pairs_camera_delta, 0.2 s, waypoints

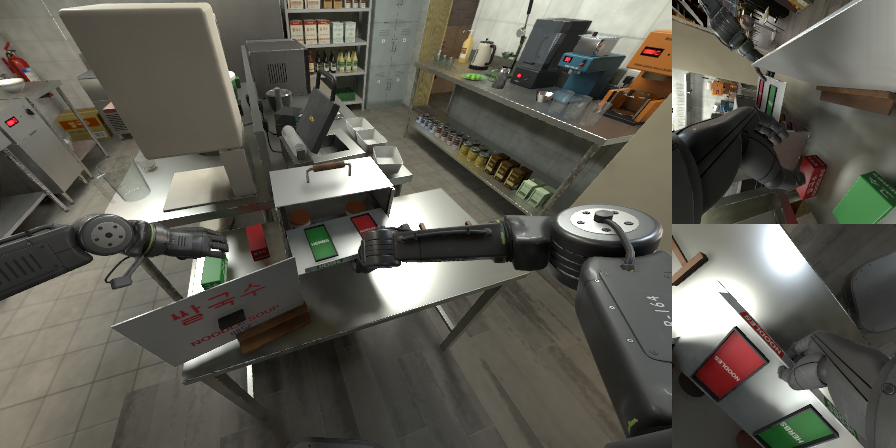R 68 65 664, -32 -36 88, 25 86 44, 0, tips 14 49 99, 18 57 104, 3 56 104, -10 56 101, -23 57 91. L -301 73 572, -8 29 95, -99 6 -10, 50, tips 12 -8 105, 18 -70 106, 3 -70 106, -11 -70 102, -23 -72 92. Base. Camera 671, 0 -72 -70

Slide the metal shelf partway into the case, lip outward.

R: position x=-10 y=-4 z=+18 rotation rx=+0.4 ry=+1.1 rz=+1.7 thumb thumb_x=+2 thumb_y=+19 thumb_z=-13 index index_x=-1 index_y=-23 index_z=-10 middle middle_x=+0 middle_y=-10 middle_z=-4 ring ring_x=+0 ring_y=-5 ring_z=-2 little little_x=+0 little_y=-2 little_z=+0 | L: position x=+0 y=+0 z=+0 rotation rx=+0.0 ry=+0.0 rz=+0.0 grip=+1 thumb thumb_x=+0 thumb_y=+0 thumb_z=+0 index index_x=+0 index_y=+0 index_z=+0 middle middle_x=+0 middle_y=+0 middle_z=+0 ring ring_x=+0 ring_y=-1 ring_z=+0 little little_x=+0 little_y=+0 little_z=+0 | base forward=+0 left=+0 turn_left=+0.0
